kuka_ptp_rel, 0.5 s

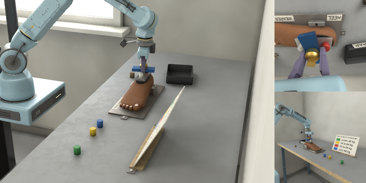R joints -30 36 -28 85 -2 74 -35, 607 114 123, 0 0 -100, -20 98 0, 34. Torso joints 430. Camera 1025 -1303 667, -27 87 -41, 95 31 2

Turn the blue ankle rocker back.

PTP_REL {A1 7.42, A2 -3.20, A3 11.62, A4 2.80, A5 -6.46, A6 -3.17, A7 -33.38}
GRIP(27.7)
